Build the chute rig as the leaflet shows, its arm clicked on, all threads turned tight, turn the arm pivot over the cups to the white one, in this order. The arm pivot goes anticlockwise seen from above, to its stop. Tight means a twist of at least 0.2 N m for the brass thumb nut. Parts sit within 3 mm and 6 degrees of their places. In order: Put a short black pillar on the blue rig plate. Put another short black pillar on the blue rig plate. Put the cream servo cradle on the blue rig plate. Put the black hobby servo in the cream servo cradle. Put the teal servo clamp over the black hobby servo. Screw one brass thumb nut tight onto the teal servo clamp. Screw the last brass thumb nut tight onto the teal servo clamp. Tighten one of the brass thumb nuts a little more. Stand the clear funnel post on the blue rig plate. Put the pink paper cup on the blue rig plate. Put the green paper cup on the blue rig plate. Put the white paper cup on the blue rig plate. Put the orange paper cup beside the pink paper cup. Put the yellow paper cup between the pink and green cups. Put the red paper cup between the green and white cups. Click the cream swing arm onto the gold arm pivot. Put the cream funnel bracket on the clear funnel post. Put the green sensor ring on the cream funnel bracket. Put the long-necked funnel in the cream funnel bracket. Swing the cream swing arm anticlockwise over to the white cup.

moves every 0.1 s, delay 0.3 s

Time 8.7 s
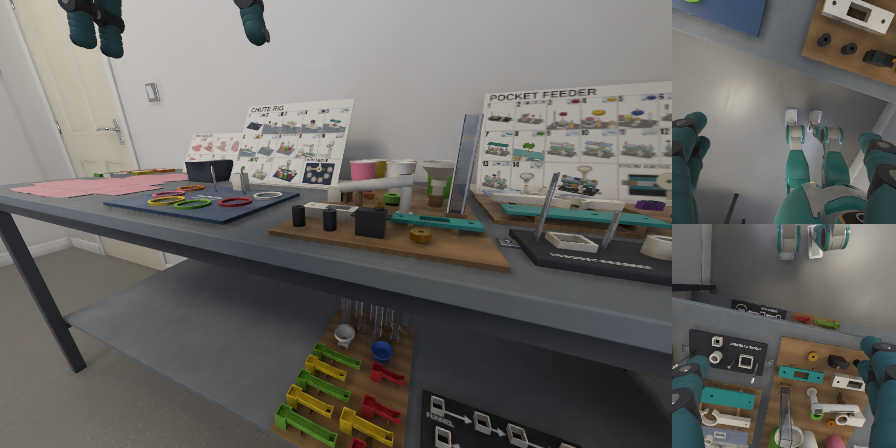C520 R536467285500600500401500510126t500425646i512574647m488574647e607424266 L461474307500600500599500489126t500575645i512426647m488426647e389429288 E507519

hold
R500497500e500502503 L500497500
R500491499e499503507 L500491499e501503505
R500484499501500500500e498499509 L500483499501500500500e502503508
R500477499e497493508 L500477500e502495506
R500471499501500499500e496487505 L500471499501500500500e503488503
R500473499e496485502 L500473499e503486501
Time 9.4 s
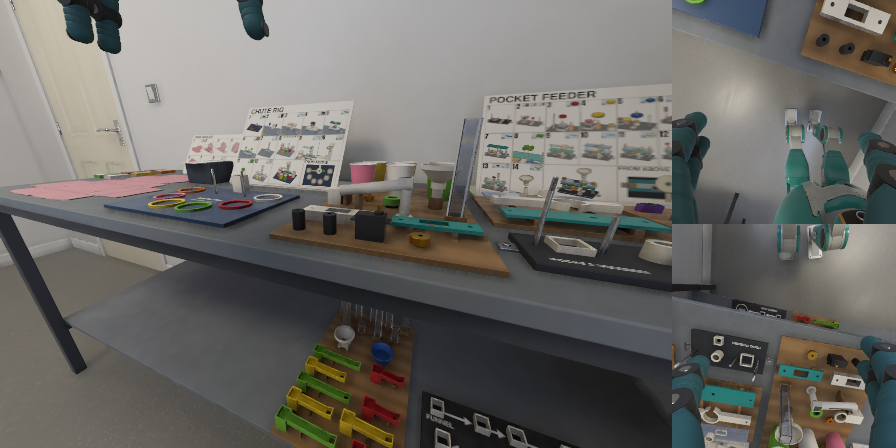C520 R536464284500600501401500510126t500425646i512574647m488574647e607425268 L461471307500600500599500489126t500575645i512426647m488426647e390431289 E507519

R499478499e497484499 L500477499e502485498
R500482499501500500500e498486497 L500481500501500500500e502485498
R500482499e498486497 L500482500e502486497
R500479499e498482494 L500479499e502483494
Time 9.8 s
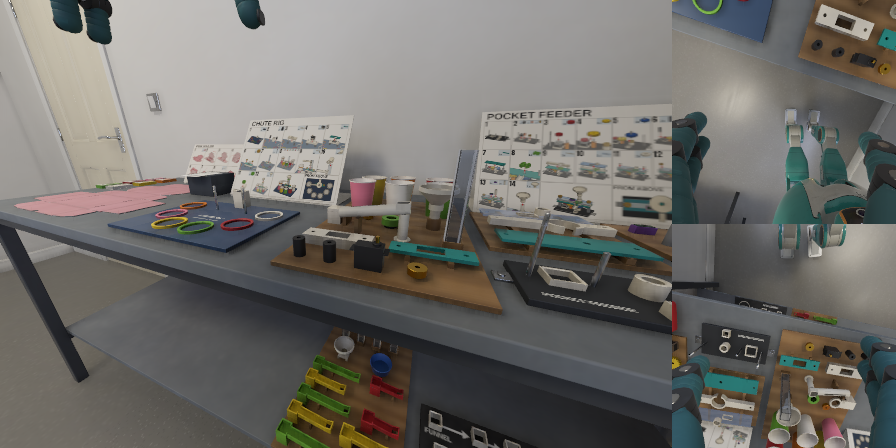C519 R539463282500600502401500511126t500425646i512574647m488574647e608430266 L464470305501600501599500488126t500575645i512426647m488426647e395436289 E507519

R500479500e497481492 L500479499e502481493
R500483500e497485493 L500483500e502485493
R500486501e496490494 L500486500e503489494
R500487502499500500500e496491493 L500488502499500500500e504490492
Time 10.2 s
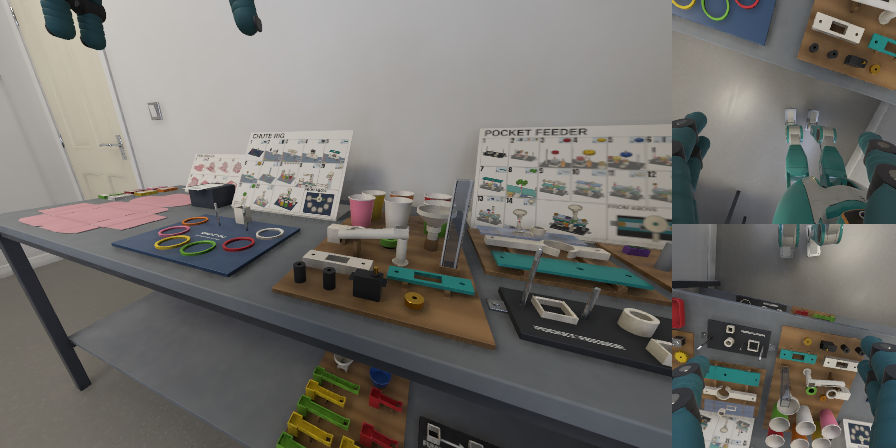C519 R540469279500600503401500511126t500425646i512574647m488574647e608438261 L465476302501600503599500488126t500575645i512426647m488426647e396444284 E507519

R501495503498500500500e496496492 L500497503498500500500e505495492
R501503503498500500500e497505498 L500504503498500500500e504503497
hold
hold
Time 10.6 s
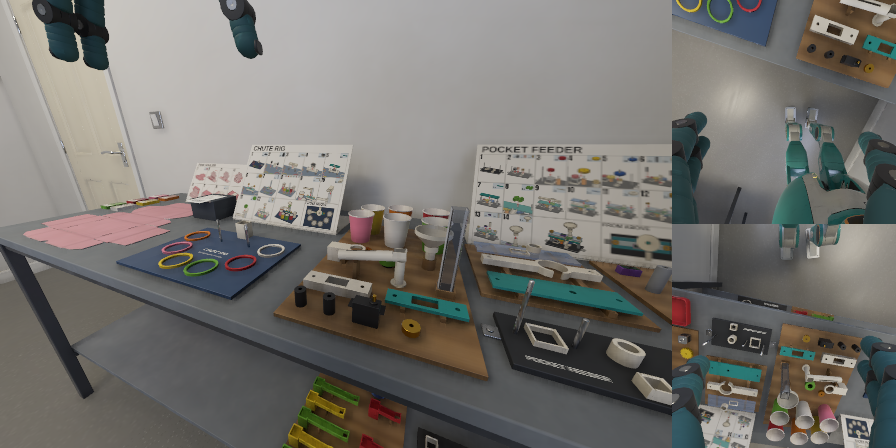C519 R541474277500600501401500511126t500425646i512574647m488574647e608444255 L467482300501600501599499487126t500575645i512426647m488426647e399450278 E507519

L500496499501500500500
hold
R500499499 E503502
E514510
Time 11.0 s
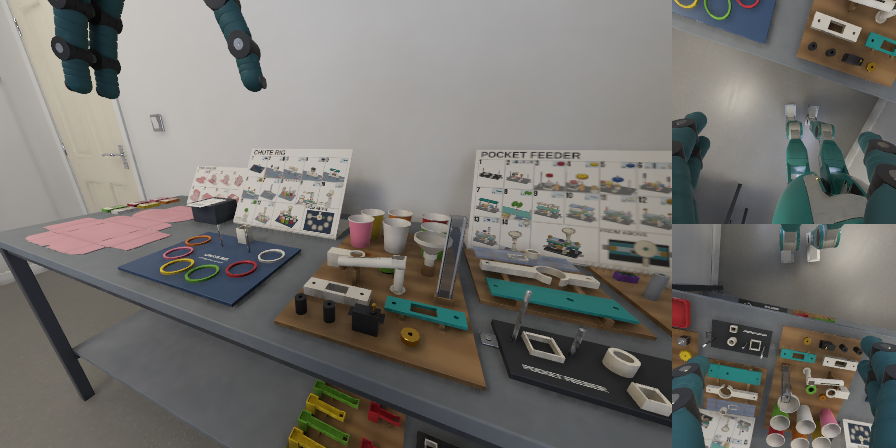C520 R544475281500600500401500511126t500425646i512574647m488574647e610446259 L469483303501600499599499488126t500575645i512426647m488426647e402451281 E507519

E527519
E529520
hold
L500499500
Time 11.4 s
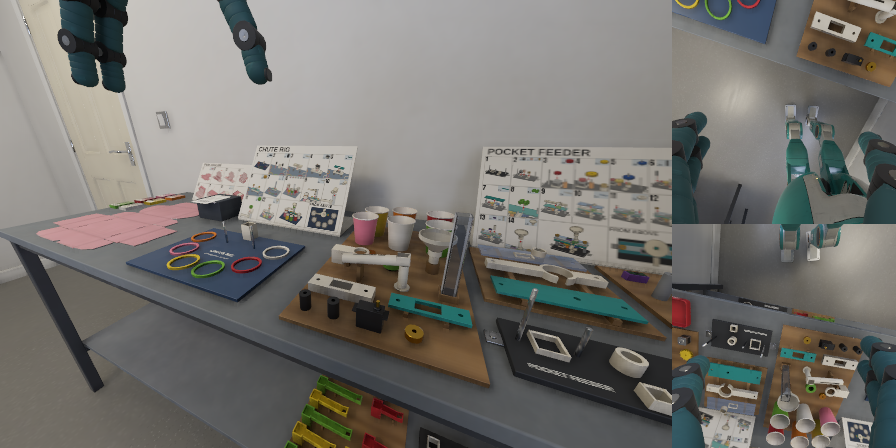C520 R545475280500600500401500513126t500425646i512574647m488574647e610445257 L470482304500600499599499486126t500575645i512426647m488426647e403451283 E510521

hold
hold
hold
hold
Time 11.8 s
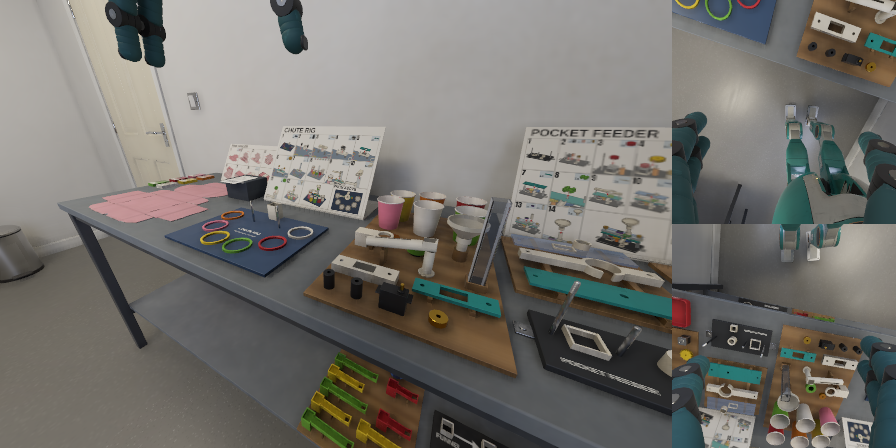C524 R547476276500600500403500523126t500425646i512574647m488574647e610446247 L475483308500600499597499476126t500575645i512426647m488426647e406451293 E514524

hold
R511499493e510492485 L494510498500502500500t500492500i500508500m500508500e491497495
R524499486e521485467 L488523496500505500500t500488500i500512500m500512500e480494489
R537499477e528481450 L481536492500508500500t500489500i500511500m500511500e473500485
R546500471e531489440 L476545491500510500500t500491499i500511499m500511499
R550500468e529500438 L473551490500511500500t500493500i500511500m500511500
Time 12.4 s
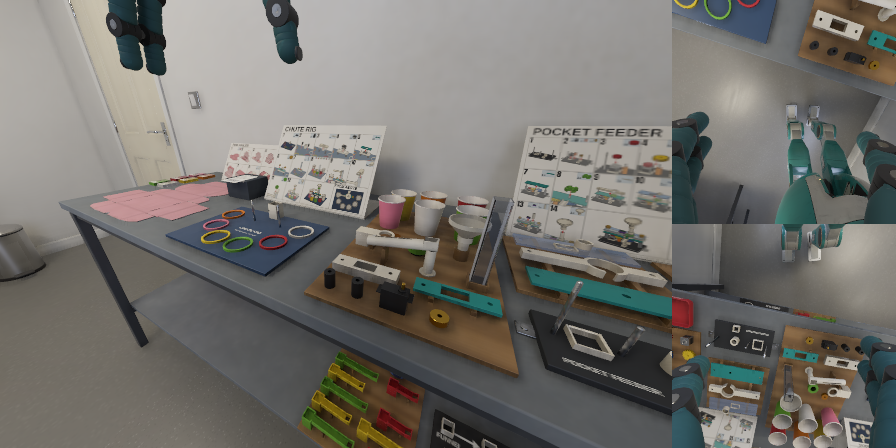C524 R552475273500600500403500523126t500425646i512574647m488574647e614442239 L473488307500600499596500473118t500568646i512433647m488433647e402450291 E514524

R552500469e525506437 L472553491500511500500t500494500i500511500m500511500
R551499470499500500500e517504437 L472553491500511500500t500494500i500512500m500512500
R547499471 L472553490501511500500t500493500i500512500m500512500
R536499477 L473550490501511500500t500493500i500512500m500512500
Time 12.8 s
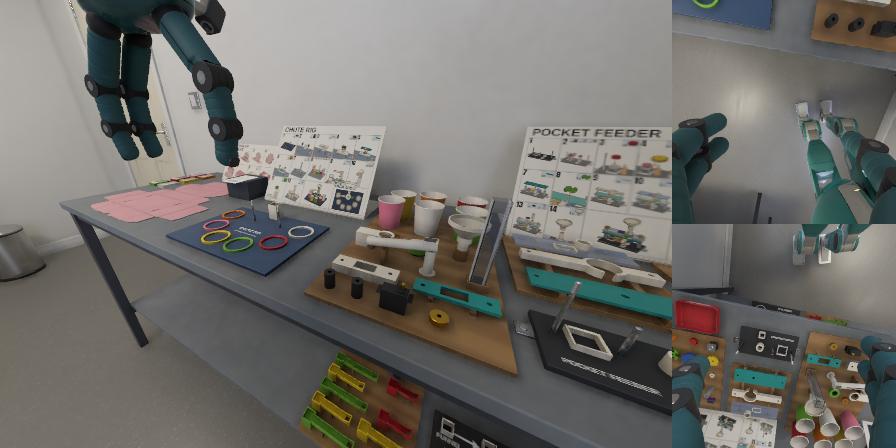C524 R574476260500600501403500523126t500425646i512574647m488574647e627441212 L461510303500600500591500458095t500558646i512446647m488446647e389457284 E514524

R524500484 L476547491500510500500t500492500i500512500m500512500
R512500493 L483537495500507500500t500491500i500512500m500512500
R504500499 L491526498500504500500t500491500i500512500m500512500
L497513499t500491500i500512500m500512500
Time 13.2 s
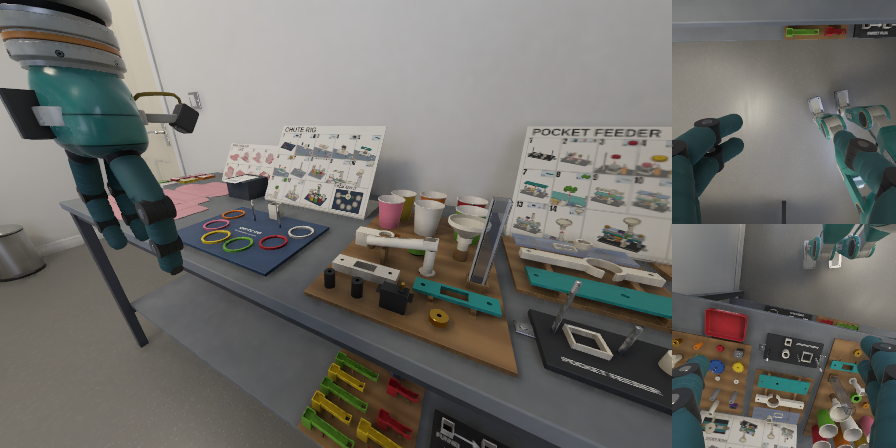C524 R590475250500600500403500523126t500425646i512574647m488574647e629442191 L450533299500600500582500443074t500551646i512460647m488460647e379464276 E514524

Lt500491500i500505500m500505500
Lt500488500i500505500m500505500
L500500500t500488500i500503500m500503500
Lt500495500i500501500m500501500
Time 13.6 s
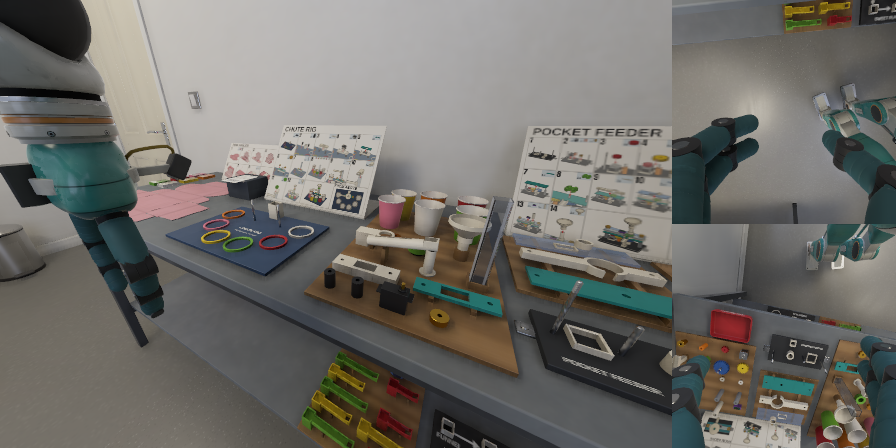C524 R591475249500600500403500523126t500425646i512574647m488574647e629442189 L448540299500600500580500441050t500540646i512473647m488473647e378466275 E514524

Lt500490497i500510497m500510497 B502500496
Lt500497500i500501500m500501500 B506500484
Lt500488497i500508498m500508498 B512500468
Lt500499501i500496501m500496501 B519499453
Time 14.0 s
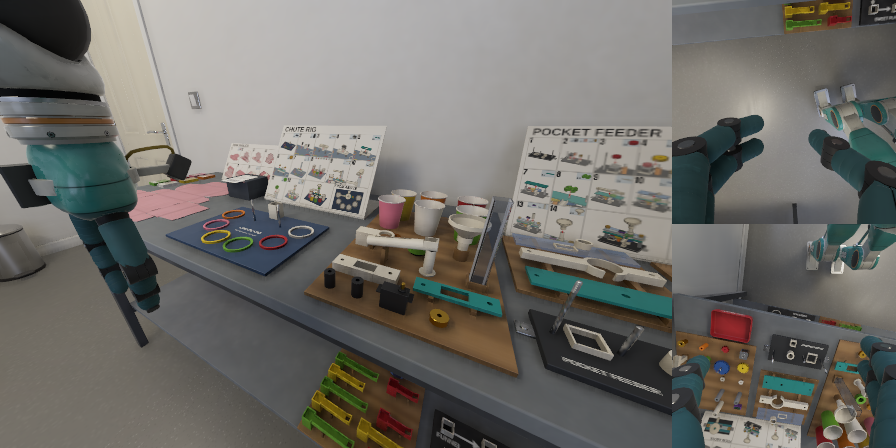C524 R591475249500600500403500523126t500425646i512574647m488574647e629442189 L448540299500600500580500440037t500530645i512476646m488476646e378467276 E514524

Li500497501m500497501 B523499443
L501500502 B525499436
B526498434
B525498437
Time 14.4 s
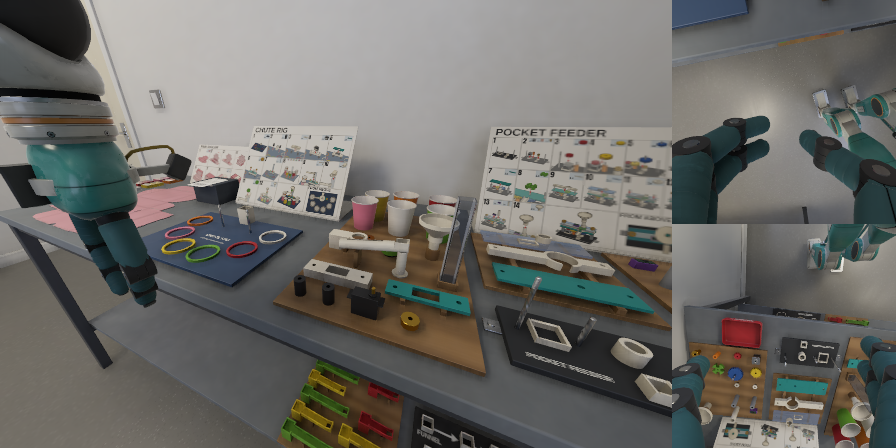C525 R594481252500600500404500527126t500425646i512574647m488574647e630447191 L453545307500600500578500437029t500524645i512478646m488478646e382472286 E514524

B522499445
B517500456
B511500471
B504500488
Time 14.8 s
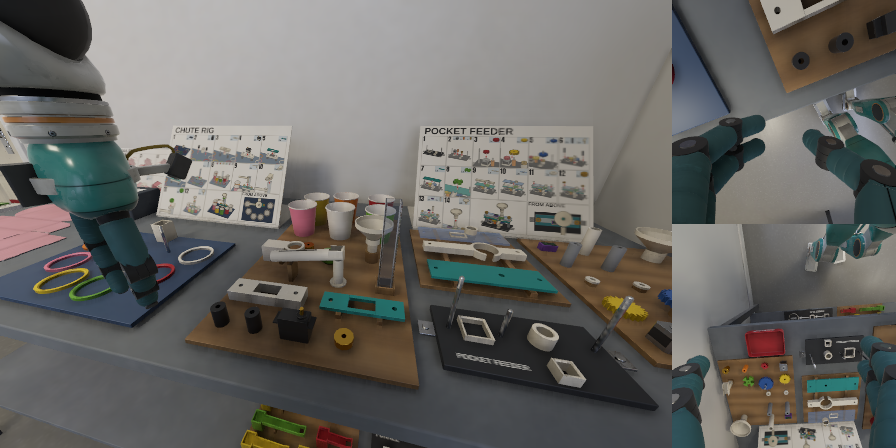C524 R594476249500600500404500527126t500425646i512574647m488574647e630442188 L453540304500600500578500437032t500525645i512476647m488476647e382467283 E514524

hold
hold
hold
hold
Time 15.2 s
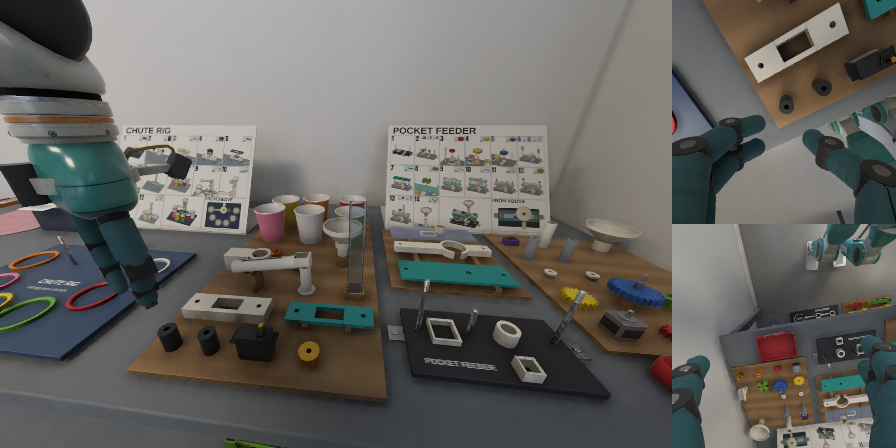C524 R590474251500600500402500522126t500425646i512574647m488574647e629441192 L446539299500600500581500441032t500525645i512476647m488476647e376466275 E514524

hold
hold
hold
E507500
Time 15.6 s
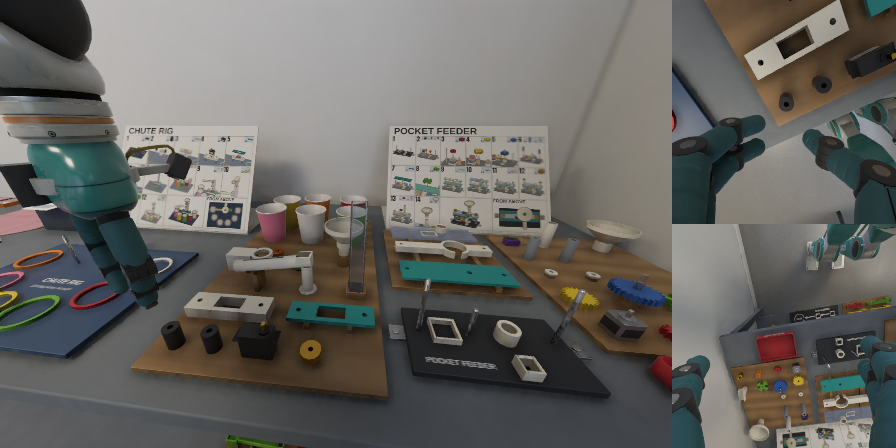C524 R589475250500600500403500523126t500425646i512574647m488574647e628441190 L446539299500600500581500441032t500525645i512476647m488476647e376466275 E514524

E530500
E562500
E590500
E602500
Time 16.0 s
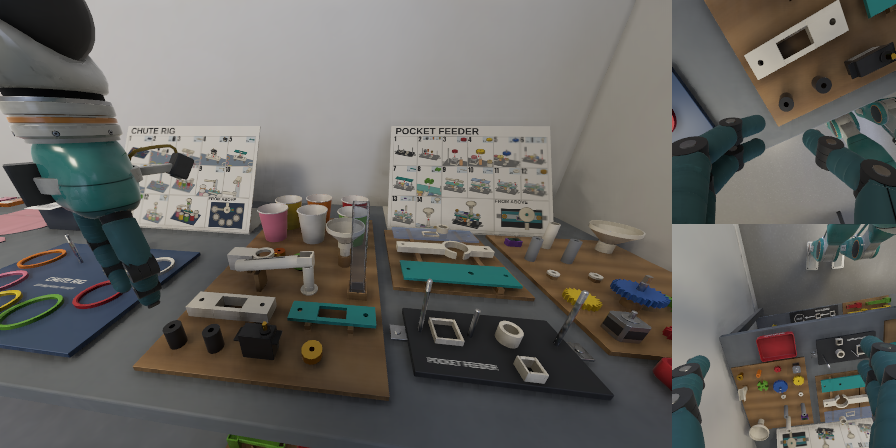C524 R590475250500600500403500523126t500425646i512574647m488574647e628441190 L446539300500600500580500440032t500525645i512476647m488476647e376466276 E516524

E593500
E565500
hold
hold
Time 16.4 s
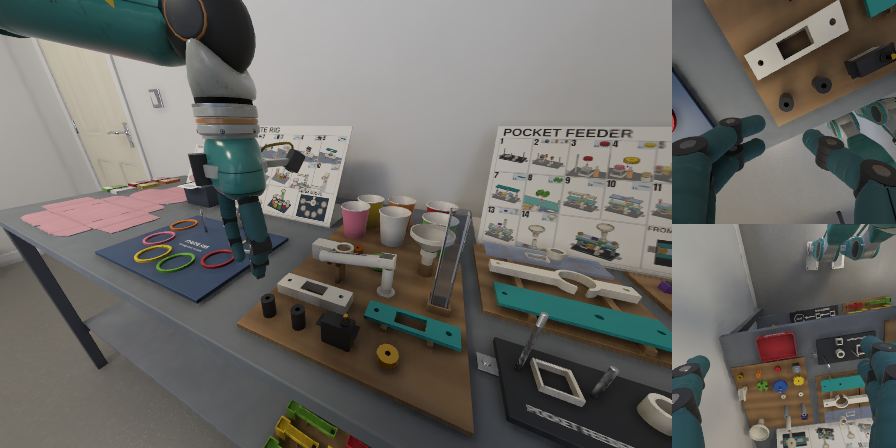C524 R592475217500600500415500553126t500425646i512574647m488574647e609442148 L472539310500600500557500418032t500525645i512476647m488476647e399466310 E539524

hold
hold
hold
hold
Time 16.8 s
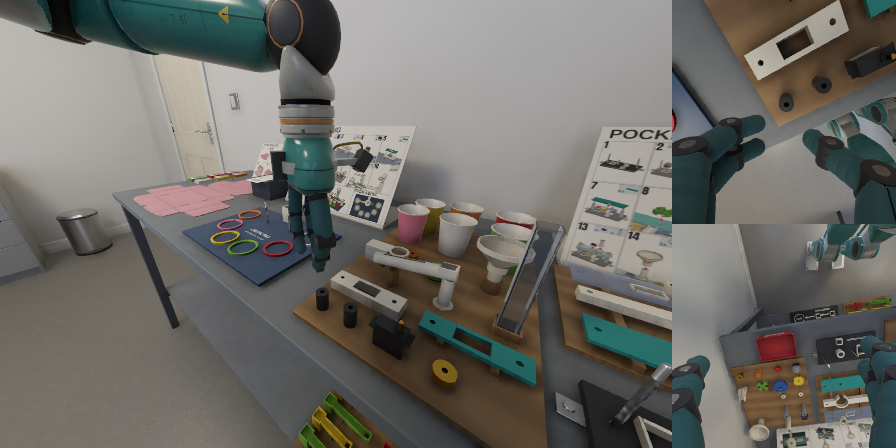C524 R590474200500600500429500571126t500425646i512574647m488574647e591441129 L495538318500600500537500407032t500525645i512476647m488476647e423465334 E546524

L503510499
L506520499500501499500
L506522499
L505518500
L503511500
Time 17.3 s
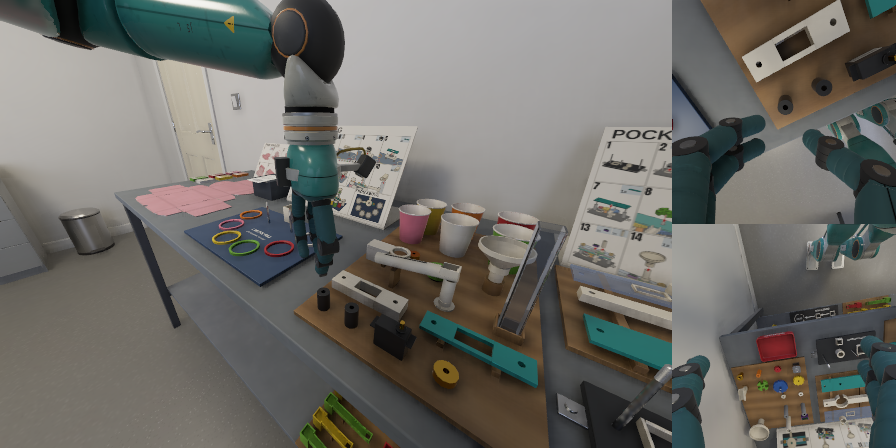C524 R590474200500600500430500571126t500425646i512574647m488574647e591441129 L496543317501600500536500407032t500525645i512476647m488476647e425468335 E546524

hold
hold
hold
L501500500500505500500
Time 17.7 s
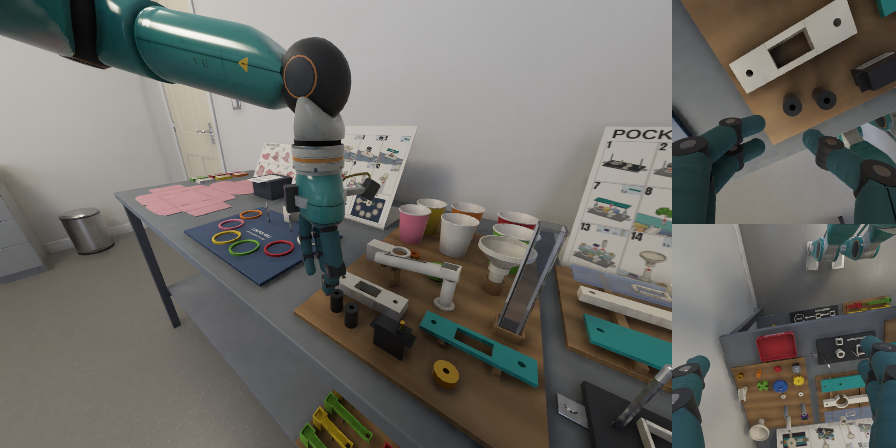C524 R590474199500600500430500571126t500425646i512574647m488574647e591441128 L498548317501600500536500407032t500525645i512476647m488476647e426472336 E546524

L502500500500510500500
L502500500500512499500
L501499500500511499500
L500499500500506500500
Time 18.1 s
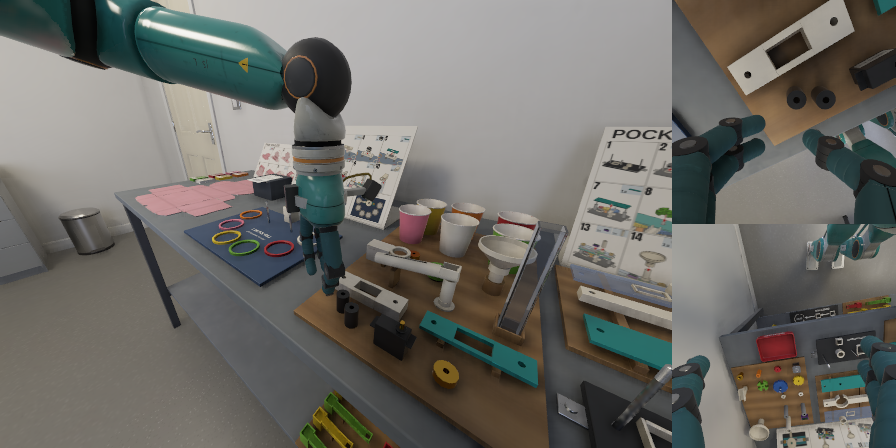C524 R590474200500600500430500571126t500425646i512574647m488574647e591441128 L498548317501600500529500404032t500525645i512476647m488476647e427472336 E546524

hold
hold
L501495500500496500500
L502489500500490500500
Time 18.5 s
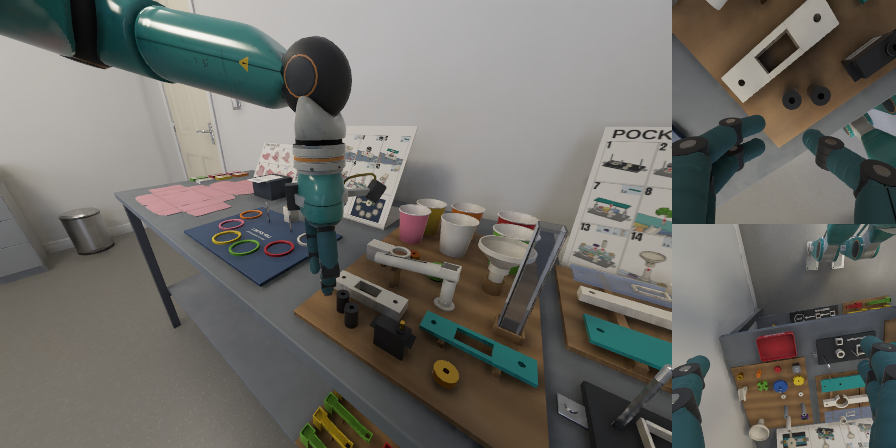C524 R590474200500600500430500571126t500425646i512574647m488574647e591441128 L498548317502600500519499402032t500525645i512476647m488476647e427471336 E546524

L504491500500482500500
L505497499499476500500
L506499499499472500500
L507499500500470500500
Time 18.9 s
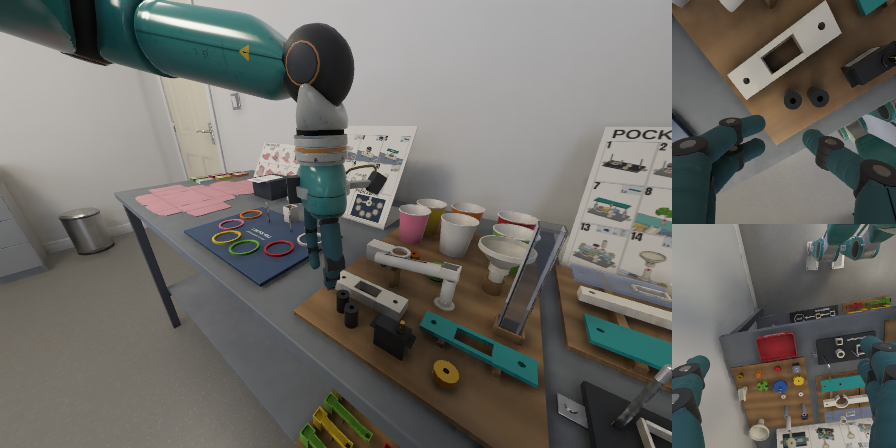C524 R590474199500600500430500571126t500425646i512574647m488574647e591441128 L499544317502600500534499406032t500525645i512476647m488476647e427470336 E546524

L507499500500470500500e508501502
L506499499500470500500e509500501
L506499499499469500500
L507499500499469500500
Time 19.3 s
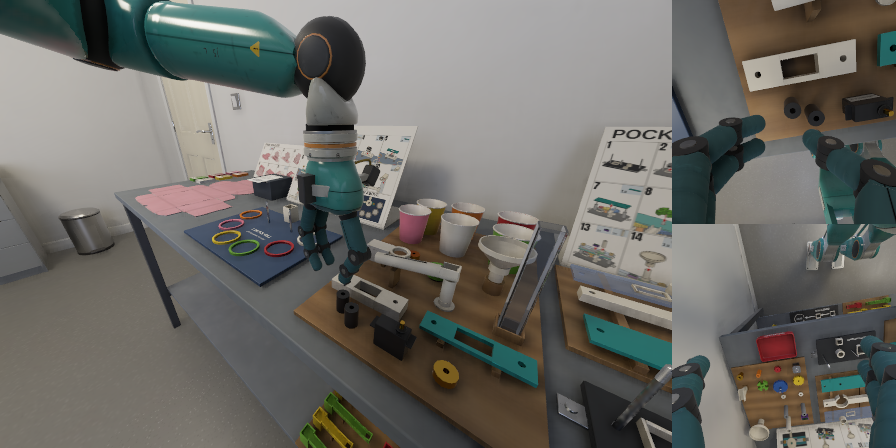C524 R590474200500600500430500571126t500425646i512574647m488574647e591441129 L502544317502600500571499430032t500525645i512476647m488476647e430472336 E546524

L506500499500472500500
L505500499500477500500
L503507500500484500500
L501514500500491500500
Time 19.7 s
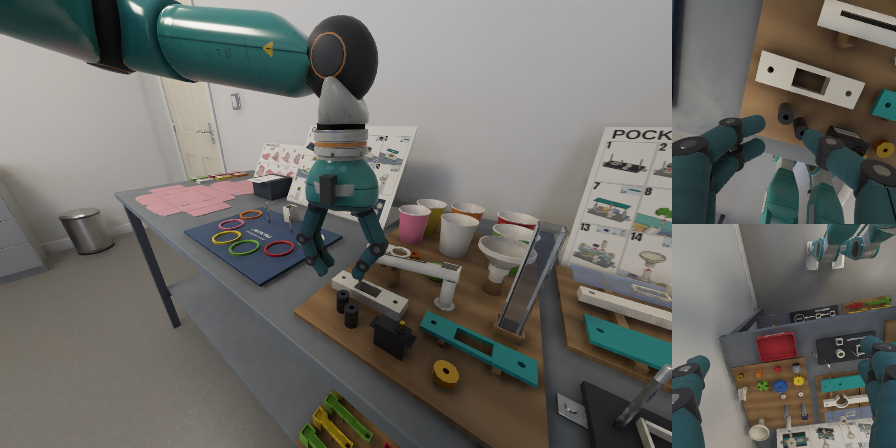C524 R590474200500600500430500571126t500425646i512574647m488574647e591441129 L505544317501600500595499468032t500525645i512476647m488476647e433473337 E546524

L501511499
hold
hold
hold
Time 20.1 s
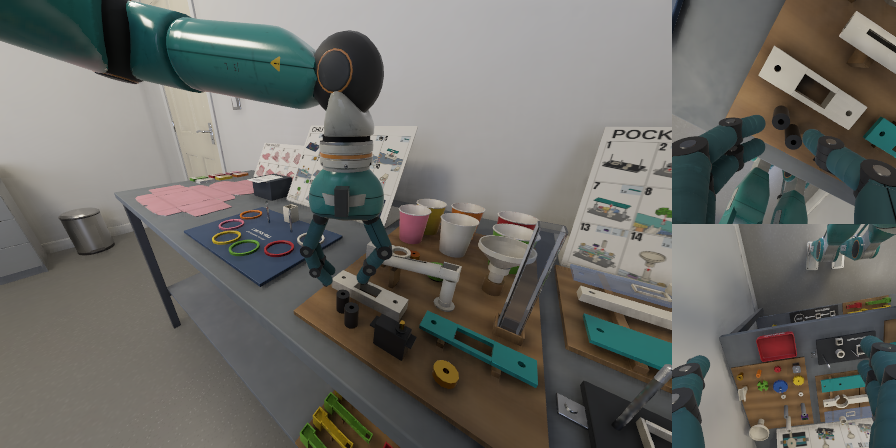C524 R590474200500600500430500571126t500425646i512574647m488574647e591441129 L506548316501600500599499484032t500525645i512476647m488476647e434476337 E546524

L499510501
L499519502
L499521501
L500518500
L500511499
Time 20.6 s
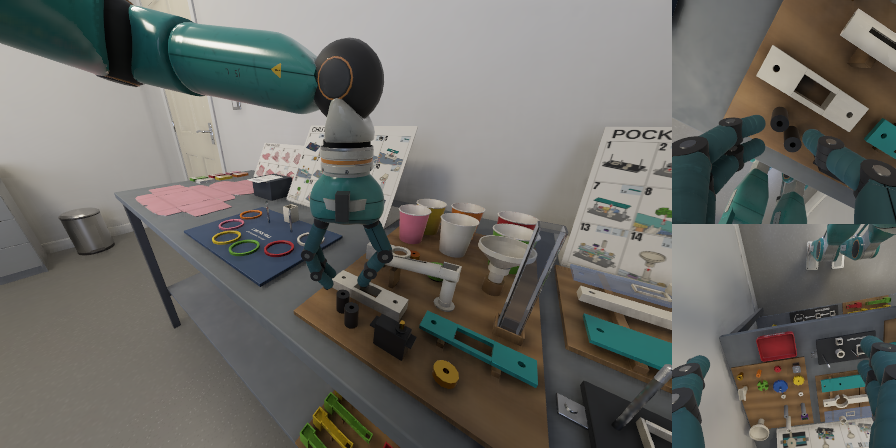C524 R590474199500600500430500571126t500425646i512574647m488574647e591441128 L506551317501600500599499484032t500525645i512476647m488476647e434478337 E546524

hold
L500500500
hold
Lt500496500i500504500m500504500
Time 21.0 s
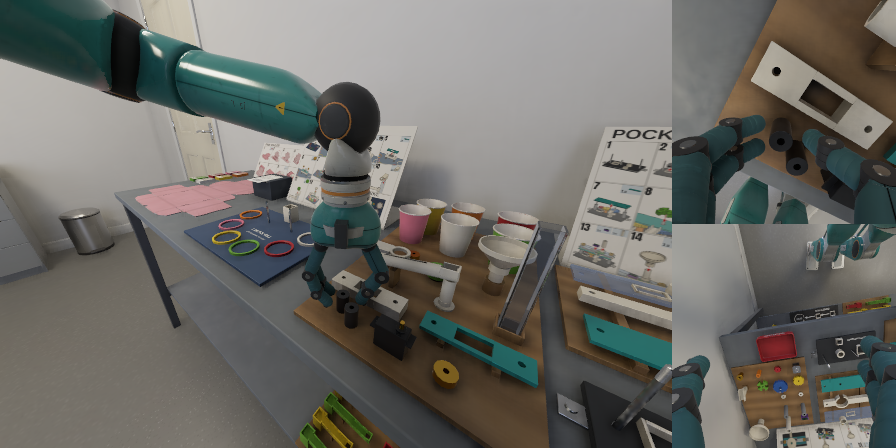C524 R590474200500600500430500571126t500425646i512574647m488574647e591441128 L506557317501600500599499484032t500525645i512476647m488476647e434481336 E546524

Lt500495500i500505500m500505500
Li500505500m500505500
Lt500495500i500505500m500505500
Lt500495500i500505500m500505500
Li500505500m500505500
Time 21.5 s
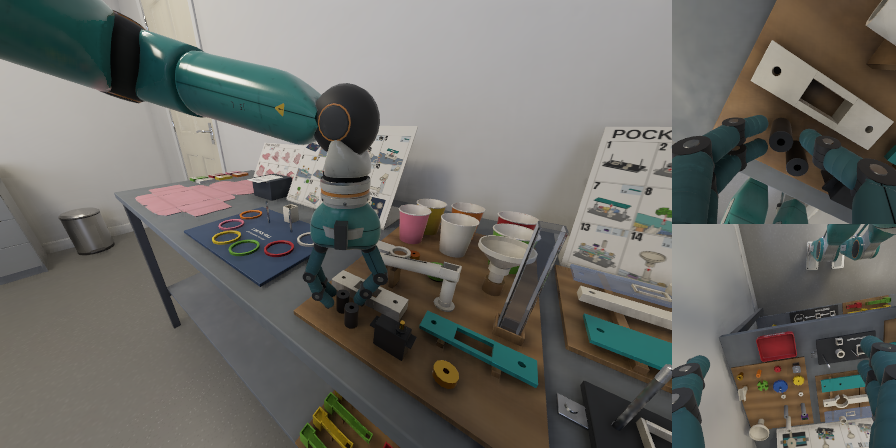C524 R590474200500600500430500571126t500425646i512574647m488574647e591441128 L506557317501600500599499484024t500521645i512480647m488480647e434481336 E546524

Lt500495500i500505500m500505500
Lt500495500i500505500m500505500
Li500505500m500505500
Lt500499500i500501500m500501500
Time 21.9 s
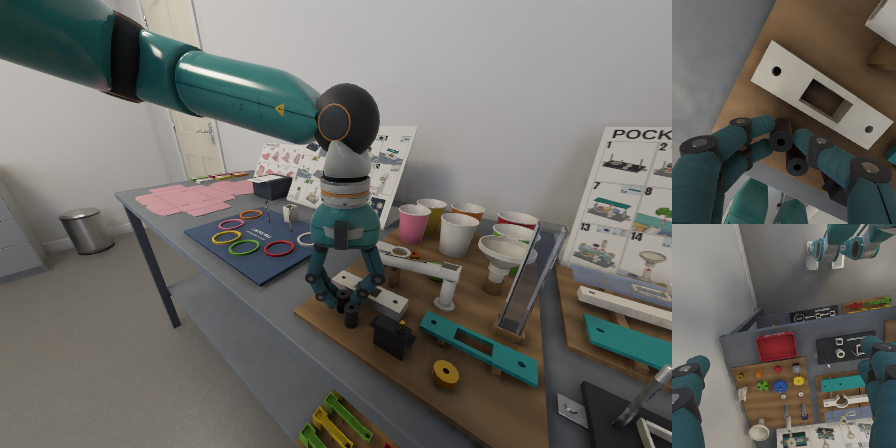C524 R590474200500600500430500571126t500425646i512574647m488574647e591441128 L506557317501600500599499484014t500516645i512485647m488485647e434481336 E546524

Lt500495498i500504498m500504498
Lt500490495i500508496m500508496
Lt500487494i500510496m500510496
hold
Lt500488495m500510496
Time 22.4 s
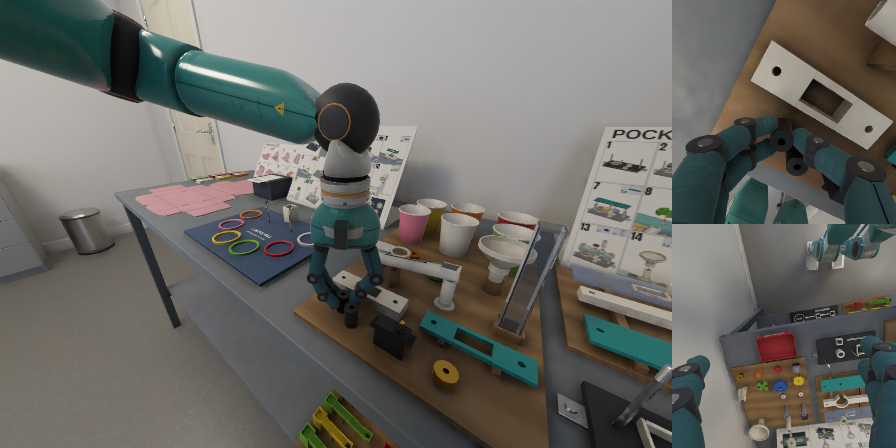C524 R590474200500600500430500571126t500425646i512574647m488574647e591441128 L506557317501600500599499484010t500514646i512487647m488487647e434481336 E546524

hold
Li500510496
L500498500
L499489502
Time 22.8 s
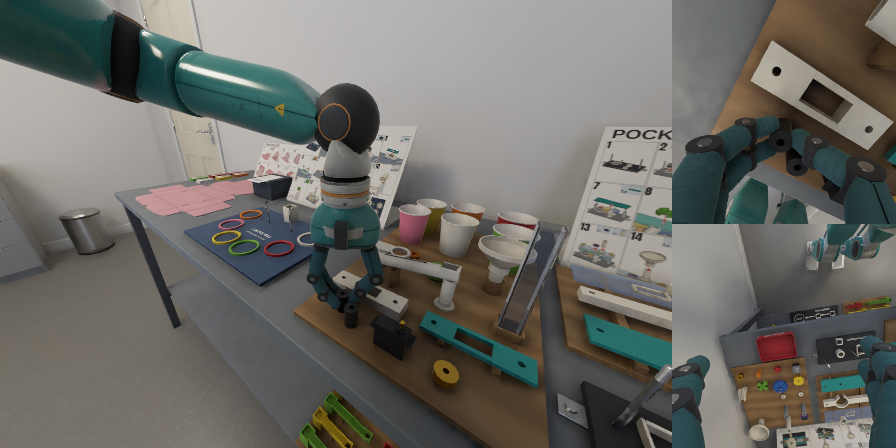C524 R590474200500600500430500571126t500425646i512574647m488574647e591441128 L506557317501600500599499484008t500513645i512488646m488487646e434481336 E546524

L497479506500499500500
L491478515
L483483526500500501500
L476487538e474478495
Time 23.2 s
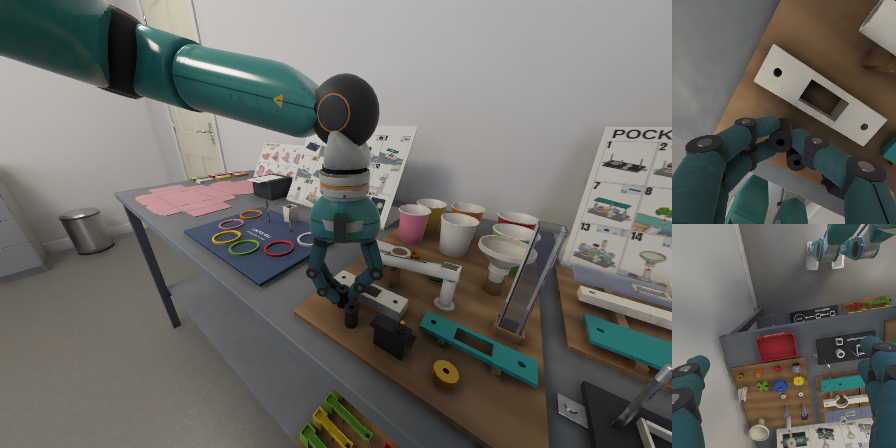C524 R590474200500600500430500571126t500425646i512574647m488574647e591441128 L505552318502600500599498485008t500513645i512488646m488488646e433478337 E546524

L471490546e473478493
L469491551500500501500e472481491
L468490552e477484491
L467489553501500501500
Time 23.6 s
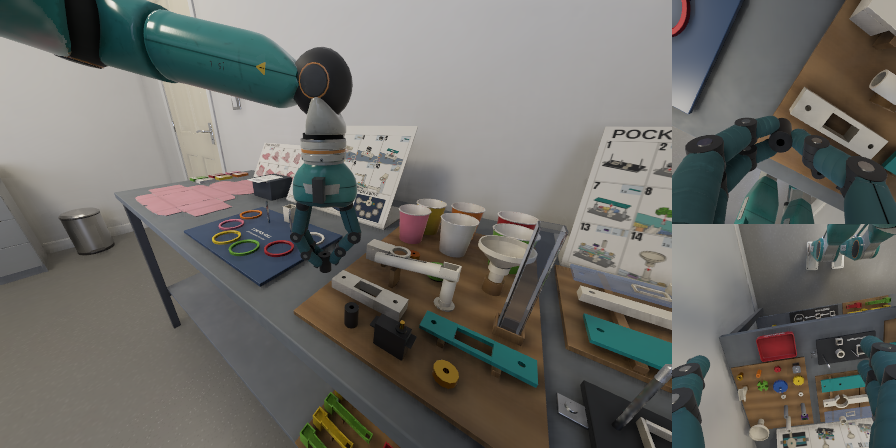C524 R590474200500600500430500571126t500425646i512574647m488574647e591441129 L496546334501600500599499485008t500513645i512488646m488488646e422469334 E546524

L466492553
L467490553501500501500
L468490553
L467490553
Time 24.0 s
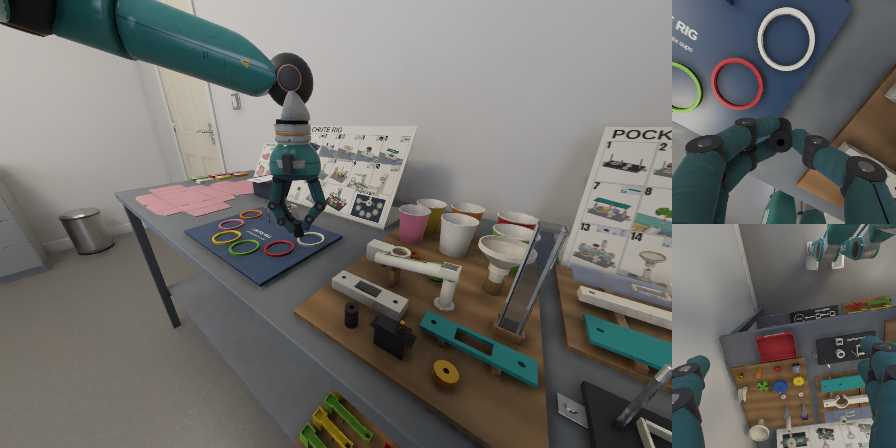C524 R590474200500600500430500571126t500425646i512574647m488574647e591441129 L481541357500600500599500485008t500513645i512488646m488488646e414463331 E546524

L467491552501500501500
L469491549
L473492545501500501500
L478494537
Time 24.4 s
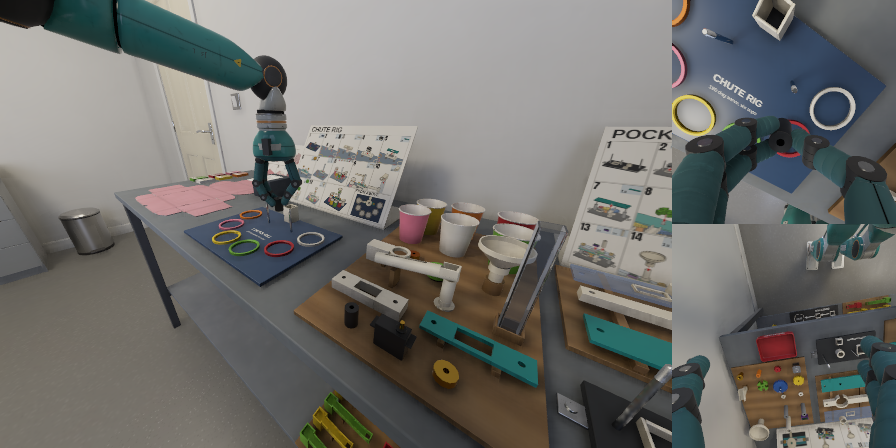C524 R590474200500600500430500571126t500425646i512574647m488574647e591441128 L467537381500600500599500485008t500513645i512488646m488488646e413463331 E546524

L483498527
L490507516
L496514507500500501500
L499511502
